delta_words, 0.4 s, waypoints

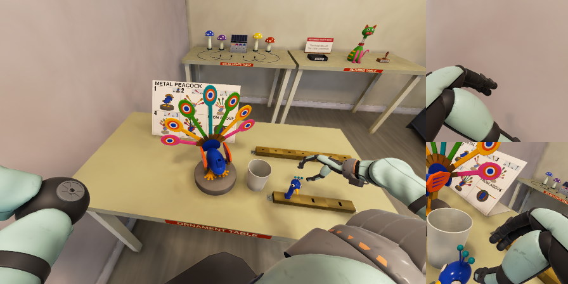R 330 475 354, -52 86 5, -26 -21 94, 36, tips 12 15 105, 18 63 105, 3 64 105. L -592 78 72, -69 20 69, 67 -17 72, 81, tips 13 10 103, 18 -89 104, 3 -89 105. Base. Head -28 43. Camera 649, 0 68 73, 100 0 0

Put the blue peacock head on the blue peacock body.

R right 16 down 76 near 22 tipnear 13 cw 22 tipleft 10 close 1t500500500i500500500m500500500 L right 0 tipaway 0 B500500500
